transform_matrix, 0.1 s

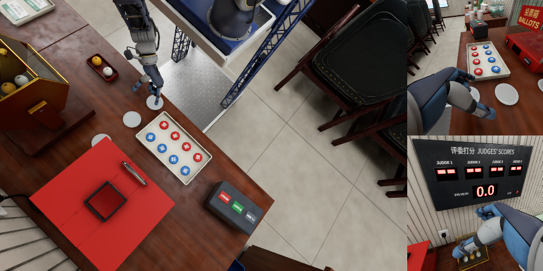R 621 -112 1374, 57 58 -59, 77 -63 12, 81, tips 13 -10 103, 18 89 104, 3 90 105, -11 90 102. L 543 89 873, 64 6 -76, 28 -94 16, 54, tips 13 6 104, 13 -84 105, 5 -37 62, -9 -34 55. Camera 803 374 1616, -38 -4 -92, -65 72 23
right matrix: 0.300 0.765 0.570 0.621 0.518 -0.632 0.577 -0.112 0.801 0.122 -0.586 1.374; gripper: 0.081; thumb: 0.013 -0.010 0.103; index: 0.018 0.089 0.104; middle: 0.003 0.090 0.105; ring: -0.011 0.090 0.102
left matrix: 0.711 0.283 0.643 0.543 0.322 -0.945 0.060 0.089 0.625 0.164 -0.763 0.873; gripper: 0.054; thumb: 0.013 0.006 0.104; index: 0.013 -0.084 0.105; middle: 0.005 -0.037 0.062; ring: -0.009 -0.034 0.055

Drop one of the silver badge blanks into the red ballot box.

right matrix: 0.299 0.766 0.570 0.621 0.518 -0.632 0.577 -0.112 0.802 0.123 -0.585 1.374
left matrix: 0.747 0.316 0.585 0.504 0.282 -0.947 0.151 0.091 0.601 0.052 -0.797 0.856; index: 0.013 -0.085 0.105
